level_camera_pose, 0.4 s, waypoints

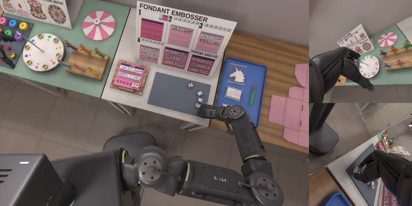R 227 879 126, 1 97 26, -100 0 4, 7, tips 13 25 104, 13 52 105, 6 36 59, -8 34 53, -18 33 48. L -499 559 291, 0 100 0, 17 0 -99, 81, tips 13 10 103, 18 -89 104, 3 -90 105, -11 -90 102, -24 -88 86. Base. Camera 909, -1 98 20, 100 1 0
R557720282501597526400500504007t500500500i500500500m500500500r500500500l500500500 L375640323500600500517500401081t500500500i500500500m500500500r500500500l500500500 B500500500

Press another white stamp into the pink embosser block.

R548710285498597526400500491000t502513496i502488496m500500495r500500497l500500497
